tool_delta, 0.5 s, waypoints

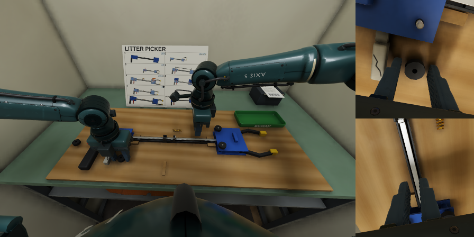R 73 361 322, 1 100 -1, 4 1 100, 14. L -198 412 243, 0 100 0, 100 0 -4, 37. Base. Head 2 43. Camera 441, 0 68 73, 100 0 0

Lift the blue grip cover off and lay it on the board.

R544501506 L509494458500500500500 B500500500
